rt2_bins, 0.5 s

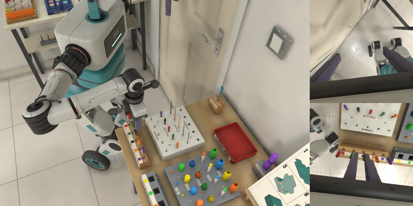R 362 -313 119, 0 0 -100, 66 -75 0, 19. L 316 306 285, 0 0 -100, 0 -100 0, 128. Base. Camera 618 -839 988, -20 59 -78, 95 33 0

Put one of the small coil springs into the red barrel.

0 139 205 110 128 128 128 217 128 128 128 128 128 128 0 128 128 128
